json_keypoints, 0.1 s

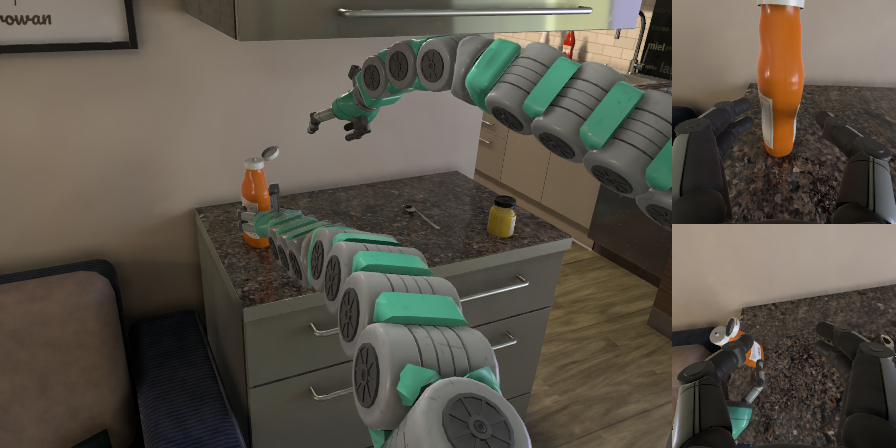R 866 -390 264, 75 -24 -61, -42 -89 -17, 68, tips 0 -43 145, 12 42 146, -12 42 147. L 943 -262 90, 86 -47 -21, -48 -88 0, 69, tips 0 44 145, 12 -43 147, -12 -42 147. Camera 143 466 589, 57 -69 -44, -76 -64 2
{"right": {"points": [775.5, -361.5, 337.3, 884.2, -350.3, 271.0, 847.4, -429.3, 256.2], "thumb": [0.0, -43.4, 145.4], "index": [11.5, 42.0, 146.2], "middle": [-11.5, 42.3, 146.7]}, "left": {"points": [840.1, -205.5, 115.2, 921.4, -301.3, 90.4, 964.5, -222.9, 90.4], "thumb": [0.0, 43.8, 145.4], "index": [11.5, -43.2, 147.0], "middle": [-11.5, -42.4, 147.0]}}

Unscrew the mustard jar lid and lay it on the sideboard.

{"right": {"points": [749.5, -391.1, 331.7, 855.8, -382.1, 260.7, 811.4, -457.5, 241.3], "thumb": [0.0, -44.6, 145.4], "index": [11.5, 42.7, 146.2], "middle": [-11.5, 43.0, 146.7]}, "left": {"points": [803.0, -216.3, 119.2, 880.3, -315.2, 94.4, 926.4, -239.4, 94.4], "thumb": [0.0, 45.8, 145.4], "index": [11.5, -45.2, 147.0], "middle": [-11.5, -44.4, 147.0]}}
